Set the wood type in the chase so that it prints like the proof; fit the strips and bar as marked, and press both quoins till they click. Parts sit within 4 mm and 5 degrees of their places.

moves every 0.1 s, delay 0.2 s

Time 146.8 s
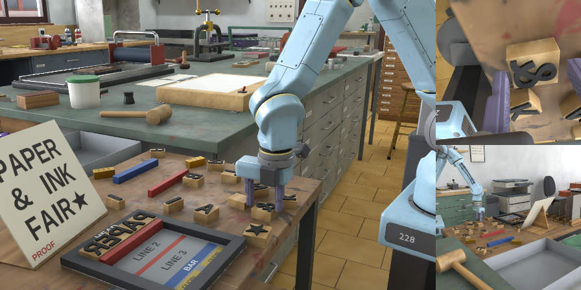C517 R528591439504600506413500549050e571475456

R499503501
hold
R500500500
hold
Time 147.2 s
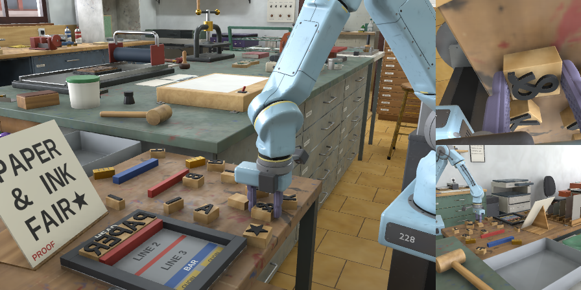C517 R528594439504600506413500548042e569477455

R500500500500500500493
R500499500500500500504
R500494500
R499488500
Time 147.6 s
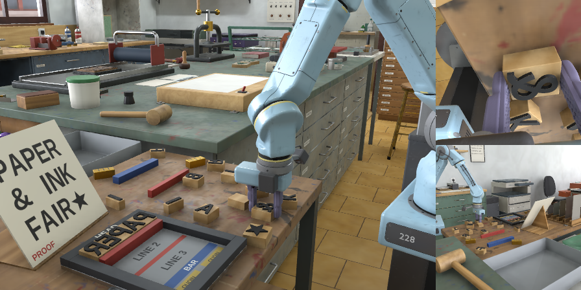C517 R528594439504600506413500549041e569477455

R496479498
R490474494
R478479486
R465489479
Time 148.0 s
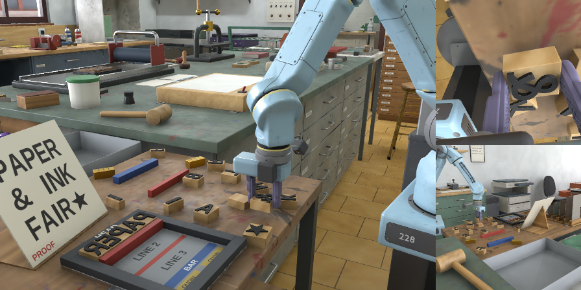C517 R527587439504600506413500549041e572474456

R456497473500499500500
R451499470
R449500469501499501500
R450501470
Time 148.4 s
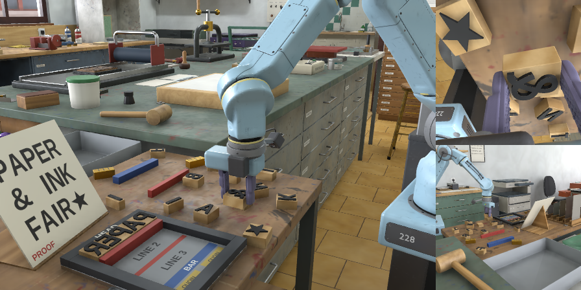C517 R511582429504600506412500548041e567478453

R456502473
R463503478
R474505485
R486506492
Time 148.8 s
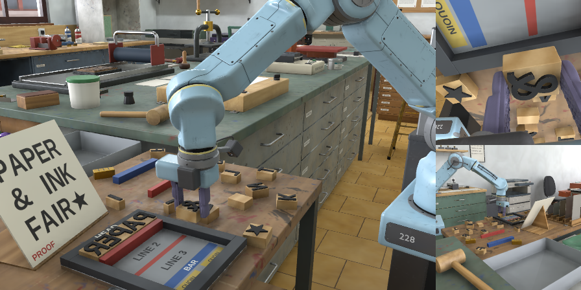C517 R491583416503600507412499547041e555491445

R494504497
hold
R500500500
hold
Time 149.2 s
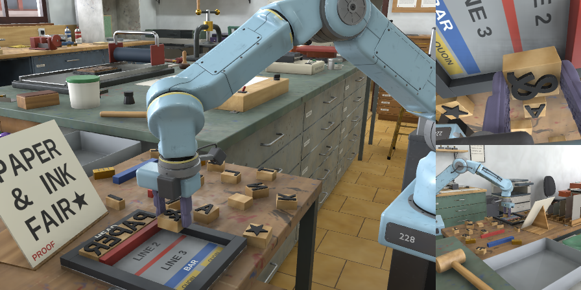C517 R485585413503600507412499547041e550499441

R500501500500499500500
R500505500
R501510500
R501513500
R501514501
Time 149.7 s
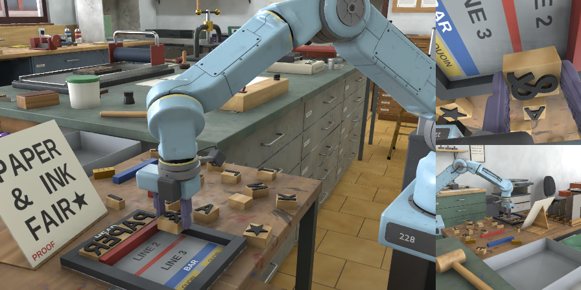C517 R486586413503600507412499547041e549499441

R501510502
R502506504
hold
R500501501500501500510
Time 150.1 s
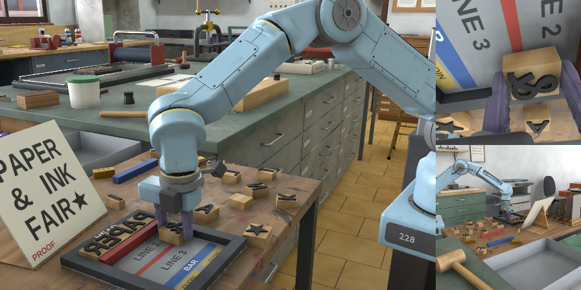C517 R486591414503600507412499547041e548501441

hold
R500501500500500500503
hold
hold
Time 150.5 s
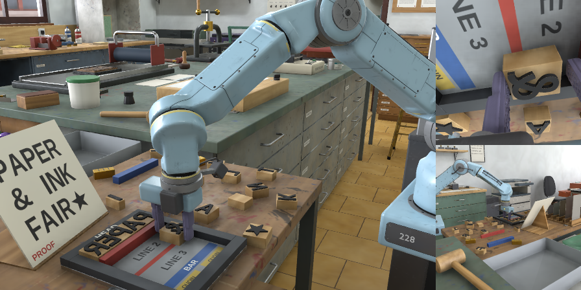C517 R486592414503600507412499547051e548501441

hold
R500499500
R500494500
R501487500
R503479503
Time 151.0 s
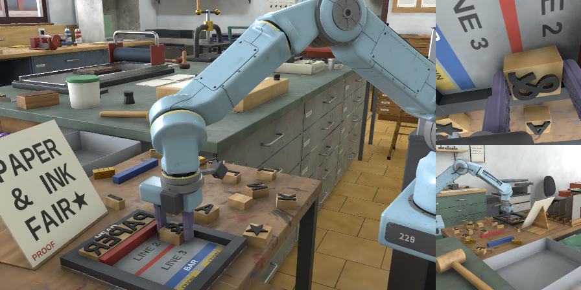C517 R486592414503600507412499547045e548501441

R507476508500501500509
R516482519499502500500
R526491530498503500500
R534496540498504501500e523469529
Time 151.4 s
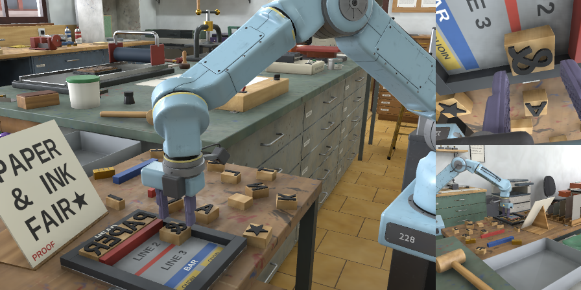C517 R488584415503600507412499548045e551496443

R538498544498504501500
R540499546498504501500
R539500545498504501500
R535500541498504501500
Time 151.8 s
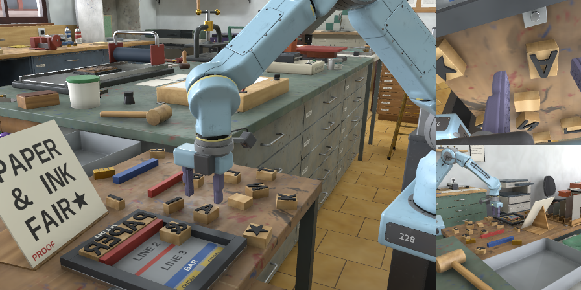C517 R501581432502600504415500552054e561483455

R529500534498503501500
R520502523499502500500
R512503514499502500500
R505503506500501500500
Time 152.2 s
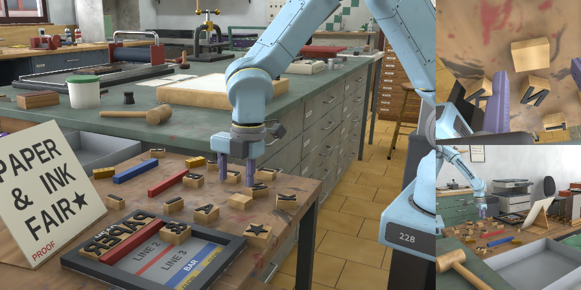C517 R516581449500600501418500557054e572474464

hold
hold
hold
R497503498500500500497
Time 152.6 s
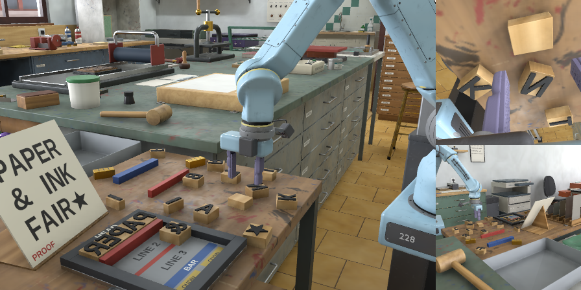C517 R519582453500600500419500558054e574473466

R495507496
R493515494
R493522494
R495522496
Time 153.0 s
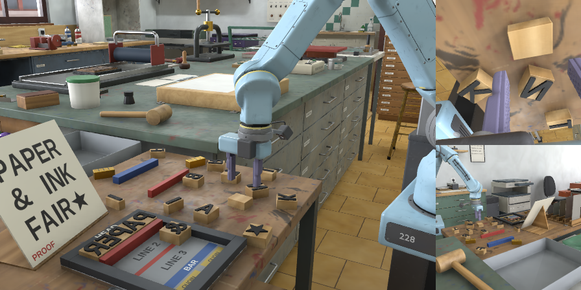C517 R518584452500600500419500558051e572474466

R499517499
R500511501
R498507501500500500486
R498503501
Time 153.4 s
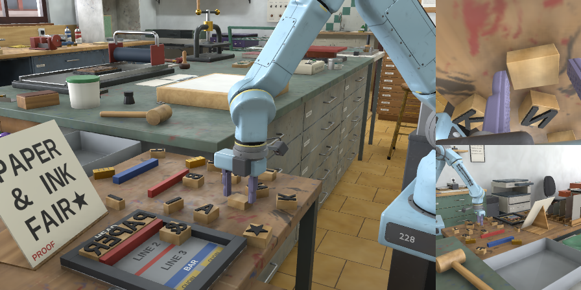C517 R516592451500600500419500558051e566478464

hold
hold
hold
R500500500500500500493
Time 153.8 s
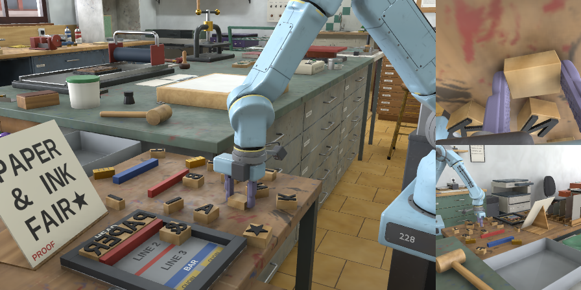C517 R516594451500600500419500558041e564479464

R500499500500500500504
R500493500
R499485499
R496477495
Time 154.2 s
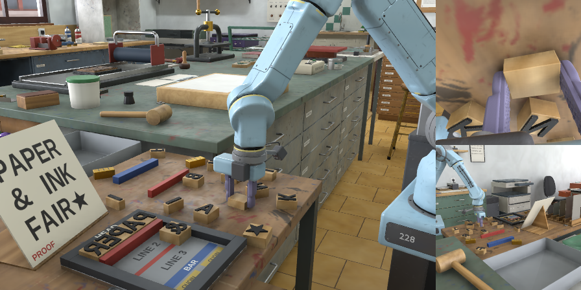C517 R516594451500600500419500558041e565479464

R490473487500499500500
R480480473500497500500
R470490461500496500500
R464498453500496500500
